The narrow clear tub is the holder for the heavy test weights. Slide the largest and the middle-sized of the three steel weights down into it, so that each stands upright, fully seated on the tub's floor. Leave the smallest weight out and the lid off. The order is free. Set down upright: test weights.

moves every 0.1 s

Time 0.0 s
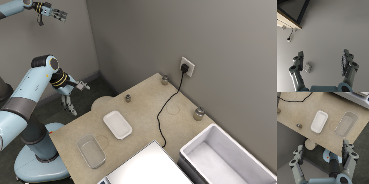C551 R437671383530595506463518409104e406610301 L379678555587548507477528593104e265651503

R500500500500500500460
R505498504500500499460
R512495510500499499460
R521491519499498498460
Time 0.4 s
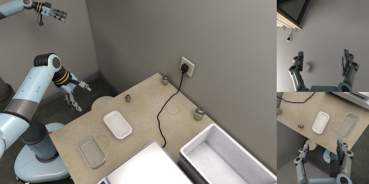C551 R440670386531595506464518408075e403617304 L379679555587548507477528593104e265651503

R531487527498496497469
R537485534497494495500
R541483537497493494500
R541482539497493493500
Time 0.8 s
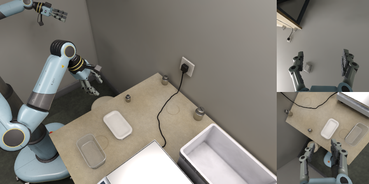C551 R453665397536593506472517406051e399646330 L379679555587548507477528593104e265652503

R542482539497492492500
R542482538496491491500
R543482537496491491500
R543482538496491490500
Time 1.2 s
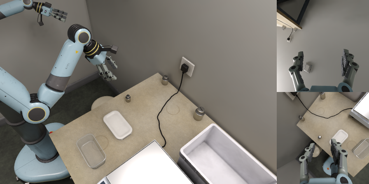C551 R472657415545589507487515402051e403654360 L379679555587548507477528593104e265652503

R543482538496491490500
R543481538496490490500
R543481537496490490500
R544481537497491491500
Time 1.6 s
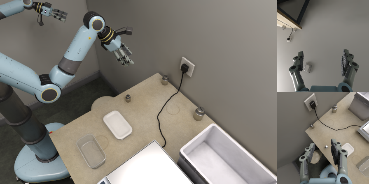C551 R489650430555583509502510401051e409650381 L379679555587548507477528593104e265652503

R543482537497491491500
R544481537497492491500
R543482537497492492500
R541482536498493493500
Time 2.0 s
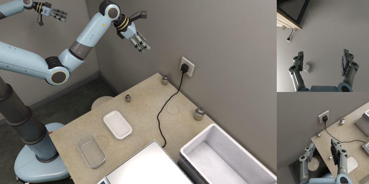C551 R507642446561578512514505401051e416641396 L379679555587548507477528593104e265652503

R539483534498494493500
R532486527499496494500
R524489519500497496500
R513494510
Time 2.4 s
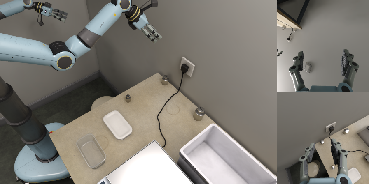C551 R518637456565575515519503402051e422629405 L379679555587548507477528593104e265652503

R506497503
R501500499500500499500
hold
hold
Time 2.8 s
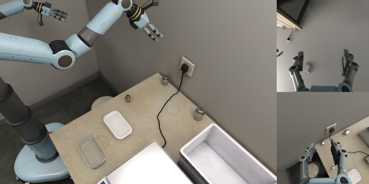C551 R519637457565574515520503402051e423628406 L379679555587548507477528593104e265651503

hold
R500502500 L499502500
R500506500e500506500 L499506500e500507500
R500512500e501512500 L500511499e499513500
R500517499e501518500 L500516499e500518501
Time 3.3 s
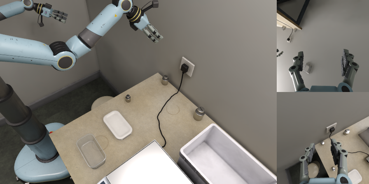C551 R519639457565574515519503402051e423631406 L379680555587548507477528593104e265654503

R500520499e500520500 L500520500e500520500
R500524499e499523500 L499524500e501522499
R500526500e499524500 L500526500e501523498
R500525500e499524500 L500526500e501523499
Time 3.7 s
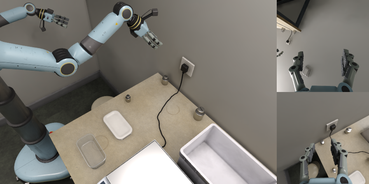C551 R519649457565574515519503402051e423639406 L379691555587548507477528593104e265662503

R499523500e500523500 L500523500e500523500
R499522500e500523500 L500521500e499522500
R499522500e500522500 L499521499e500522500
R500521499e501521500 L499521499e500521500
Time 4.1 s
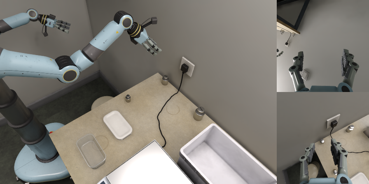C551 R519659457565574515519503402051e423649406 L379700555587548507477528593104e265672502

R500519499e501521500 L500520500e499521501
R500520499e501522500 L500521500e500522501
R500523500e500523500 L500523500e500523500
R500523500e500523500 L499522500e500522500
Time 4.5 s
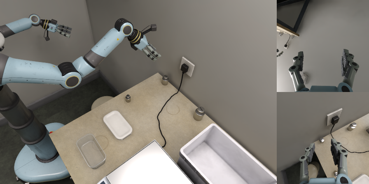C551 R519668457565574515519503402051e423658406 L379709555587548507477528593104e265680503

R500521500e500522501 L500520500e499521501
R499521500e500522501 L500521500e500522500
R499521500e500523501 L500522499e500522500
R500521499e501523500 L500521499e499522501
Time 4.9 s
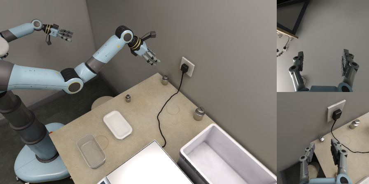C551 R519677457565574515519503402051e423667406 L379718555587548507477528593104e265689503

R500521499e501523500 L499521500e499522501
R500523499e501523500 L499522500e499522501
R500523500e500523501 L500522500e500522501
R500522500e501523501 L500522500e500522501
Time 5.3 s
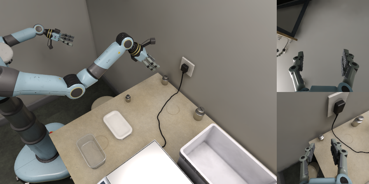C551 R519686457565574515519503402051e423676406 L379727555587548507477528593104e265698503

R500521500e501523501 L500522500e500522501
R499521500e501523501 L499521500e499521501
R499520500e501523501 L500520499e499521501
R500520500e501523501 L500520499e499521501
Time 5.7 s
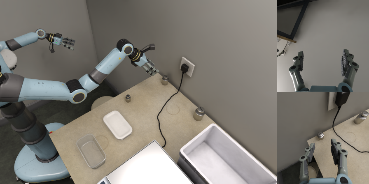C551 R519693457565574515519503402051e423686406 L379735555587548507477528593104e265707503

R500522499e501523501 L500522500e499522501
R500521499e501523501 L500521500e499521502
R500517500e502522501 L500518500e498520503
R500512500e503519502 L500513500e497517504
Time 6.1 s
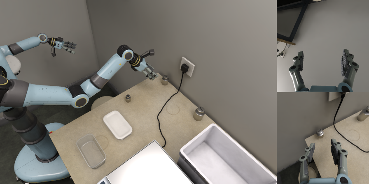C551 R519703457565574515519503402051e424695406 L379744555587548507477528593104e264715504

R500507500e502512501 L500507500e498511503
hold
hold
R499500499
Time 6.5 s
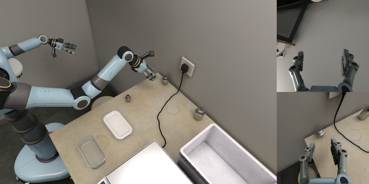C551 R519704457566574515519503402051e425698407 L379746555587548507477528593104e264718505

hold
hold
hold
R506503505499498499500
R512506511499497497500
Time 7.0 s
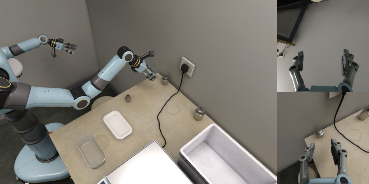C551 R519704457566574515520503402051e425698407 L379746555587548507477528593104e264718505

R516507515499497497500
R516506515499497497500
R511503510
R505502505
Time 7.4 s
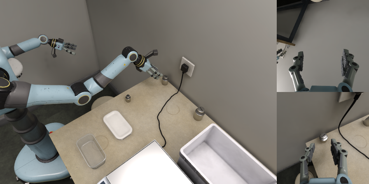C551 R526707462568572516524500403051e427694410 L379746555587548507477528593104e264718505

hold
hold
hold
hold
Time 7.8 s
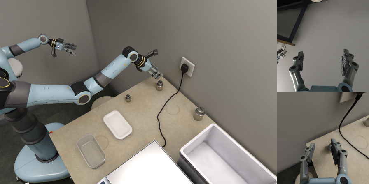C551 R526708463568572517524500403051e427693410 L379746555587548507477528593104e264718505

R497499495499501505500
R493498489498502510500
R492497486498502511500
R491498486498502509500
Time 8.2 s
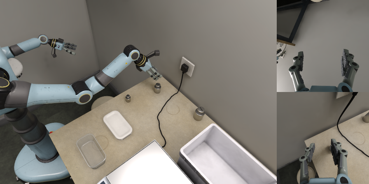C551 R524707460561578514522500403051e429691409 L379746555587548507477528593104e264718505

R494499489
R497498494
R499500498
hold
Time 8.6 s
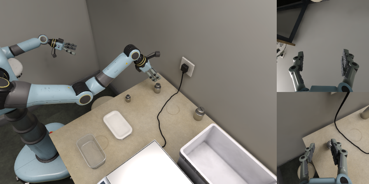C551 R523707457557581513521500402051e429691408 L379746555587548507477528593104e264718505

hold
R495500494
R491501488500501501500
R486502481500502501500
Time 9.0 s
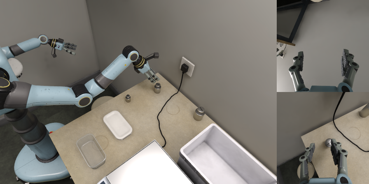C551 R521707455557581512521500402051e429693406 L379746555587548507477528593104e264718505

R484502477500503501500
R484503478
R488502482499502500500
R493501489
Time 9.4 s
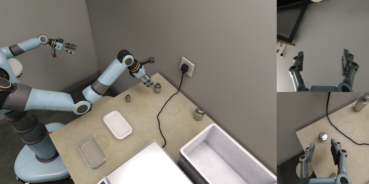C551 R515708446557581510518500402051e426700401 L379746555587548507477528593104e264718505

R496500494
hold
hold
hold
R507504502
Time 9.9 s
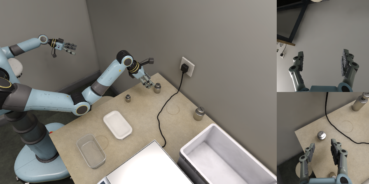C551 R514708445557581510517500402051e425701400 L379746555587548507477528593104e264718505

R514508504
R521514505
R523517506
R520517505
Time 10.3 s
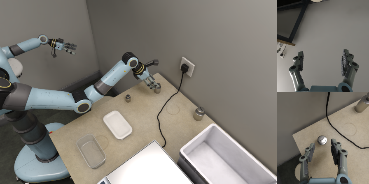C551 R522713447557582509517499402051e428697401 L379746555587548507477528593104e264718505

R514513503
R509510501
R505507500
R503504500
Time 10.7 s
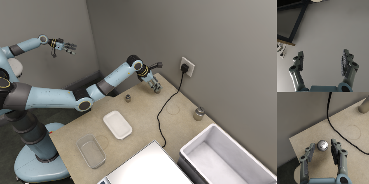C551 R526718448557582510517499402051e430695402 L379746555587548507477528593104e264718505

hold
hold
R499499500501500500465
hold
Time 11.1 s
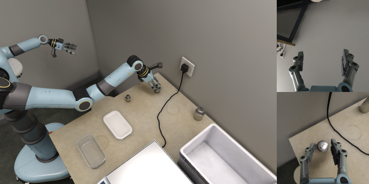C551 R526718448557582510517500402049e430695402 L379746555587548507477528593104e264718505

hold
hold
hold
hold
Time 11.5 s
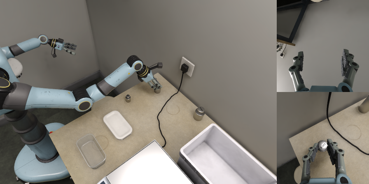C551 R526718448557582510517500401028e430695402 L379746555587548507477528593104e264718505

hold
hold
R500499501 L500499500
R500495501e500495500 L500495500e499495500
R500489501e500489499 L500488500e500490500
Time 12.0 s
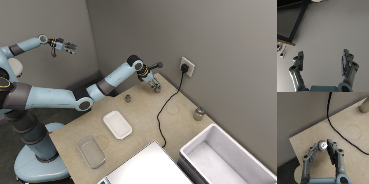C551 R526718449557582510517500402028e430695402 L379745555587548507477528593104e264718505

R500480500e499481499 L499482500e500483499
R500474499e499476499 L499478499e500479499
R499469499e500474500 L499474499e500477500
R499469499e500475500 L500473500e499477501
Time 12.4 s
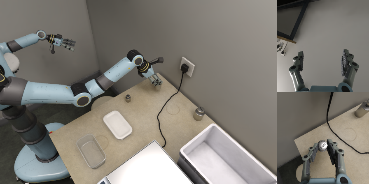C551 R526709448557582510517500402028e430686402 L379737555587548507477528593104e264710505

R499472500e499476500 L499475500e500478500
R499476500e499476500 L499477500e500478499
R499477500e499476500 L499478499e501478498
R499475499e499476499 L500477500e501478499
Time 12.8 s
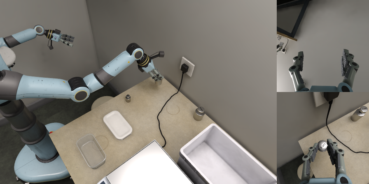C551 R526699448557582510517500402028e429676402 L379727555587548507477528593104e264701505

R499475499e499476500 L500477500e501478499
R499475499e499476500 L499476500e500478499
R499476500e499476500 L499478499e500478499
R499476500e499477500 L499478499e500478499
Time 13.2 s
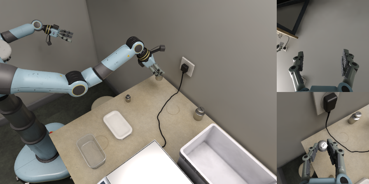C551 R526690448557582510517500401028e429666402 L379718555587548507477528593104e264692504

R499476500e499477500 L500478500e501479499
R499475500e500477500 L500476500e500478500
R499477500e499478500 L499478500e500479499
R499477499e499478500 L499478499e500479499
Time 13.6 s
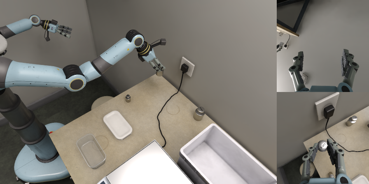C551 R526680448557582510517500402028e429657402 L379708555587548507477528593104e264683504

R499478499e499478499 L499479499e500479499
R499475499e500477500 L500477499e500478499
R499476500e500477500 L499478500e500478499
R499476500e500477500 L499478500e500478499
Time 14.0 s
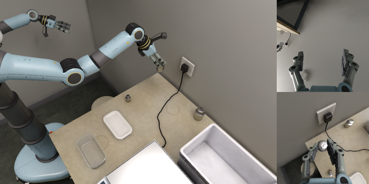C551 R526671448557582510517500402028e429647402 L379699555587548507477528593104e264674504

R499479500e499478500 L499480500e501479499
R499482499e498480499 L500484499e502480497
R499488499e499486499 L500490499e502486497
L499495500
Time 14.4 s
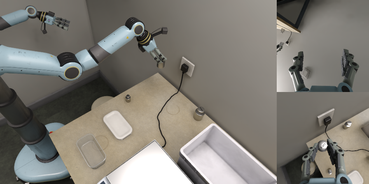C551 R526666448557582510517500401028e428639402 L379694555587548507477528593104e265667503

R499498500
L499499500
hold
hold
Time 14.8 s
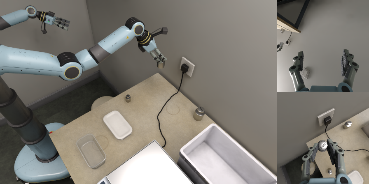C551 R526666448557582510517500401028e428639402 L379694555587548507477528593104e265666503

R498497498
R493499493
R486503486500502499500
R476507476500504499500
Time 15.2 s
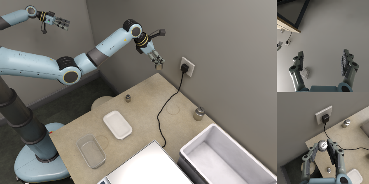C551 R523667445557581509516500401028e427643399 L379694555587548507477528593104e265666503

R469510468500506500500
R464511463500507500500
R463512460499509500500
R462513459499510500500
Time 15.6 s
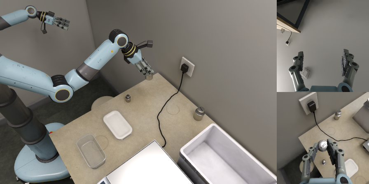C551 R509672430558581503505500400028e418657387 L379694555587548507477528593104e265666503

R462514459500511500500
R461514459500511500500
R461514460500512500500
R461513459500512500500
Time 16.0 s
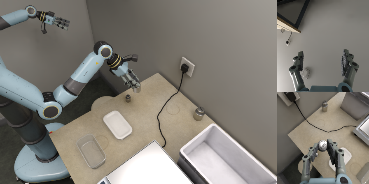C551 R495678416558581496492500400028e408667373 L379694555587548507477528593104e265666503

R461513459500513500500
R462513459499513500500
R462514459499513500500
R461514460500512501500
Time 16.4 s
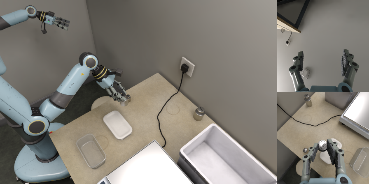C551 R478684398557581485473500404028e397671357 L379694555587548507477528593104e265666503

R461513459500512501500
R461513459500512500500
R461514459499511500500
R461514459499510500500
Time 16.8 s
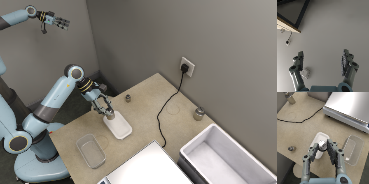C551 R463690382553581477459500409028e388670338 L379694555587548507477528593104e265666503

R461513459500510500500
R462513460500509500500
R464513462500507500500
R470510469499505500500
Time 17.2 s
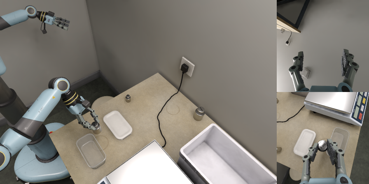C551 R448696367551581472450501413028e381659316 L379694555587548507477528593104e265666503

R478507477
R487503487
R494501494
hold
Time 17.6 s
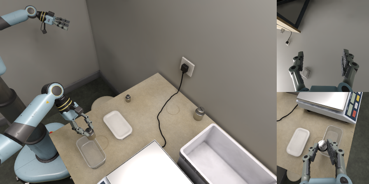C551 R443698362550581470449500414028e379651308 L379694555587548507477528593104e265666503

hold
hold
R496500492501500501500
R492504485
R492515484500500501500
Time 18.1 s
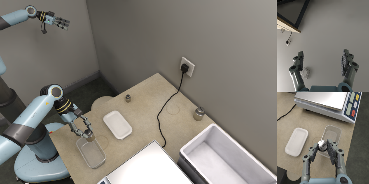C551 R443698360549582471449501414028e382644303 L379694555587548507477528593104e265666503

R494525489
R496532495
R497533499
R498529501
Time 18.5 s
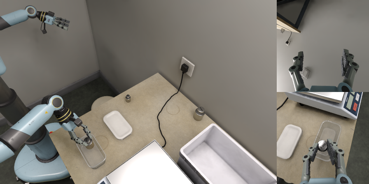C551 R441709356549582470448500414028e372651306 L379694555587548507477528593104e265666503

R499521501
R500513501
R500508501
R499503500
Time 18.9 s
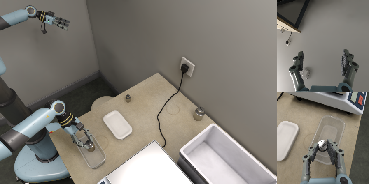C551 R441717356549582470448500414028e366656310 L379694555587548507477528593104e265666503

R499503500
hold
R499503500501500501500
hold
hold
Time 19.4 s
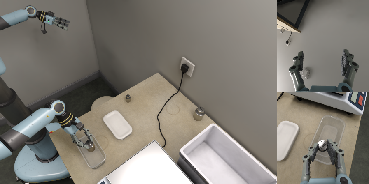C551 R441717356549582470449500414028e366656310 L379694555587548507477528593104e265666503

R499501499
R499501499501501501510
R499501499501500501508
hold
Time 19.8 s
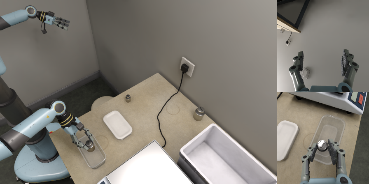C551 R441718356548583471448500414036e367655310 L379694555587548507477528593104e265666503

R500499500
R500497501
R500489501
R501479500
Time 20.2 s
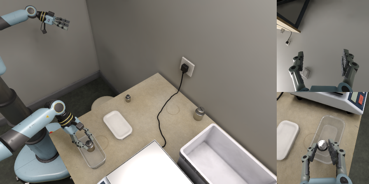C551 R441717356548583471449500414036e368654309 L379694555587548507477528593104e265666503

R508470502500500499500
R518467506500499499523
R533470512499498498500
R546476516498496497500
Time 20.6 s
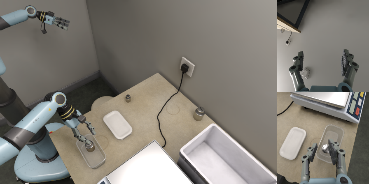C551 R447704359550582472450501413036e381648305 L379693555587548507477528593104e265666503

R554482519498495495500
R556485520499494494500
R556487520499494494500
R556488520498493493500
